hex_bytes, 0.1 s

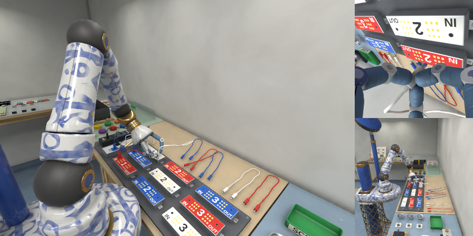R -76 420 609, 63 72 -29, 11 28 95, 8, tips 0 -11 132, 9 5 130, -11 10 132. Base. Camera 538, 1 37 93, 100 -1 0

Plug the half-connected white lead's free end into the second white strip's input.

87083386B800800800FFF800800800800800800800800800800800800
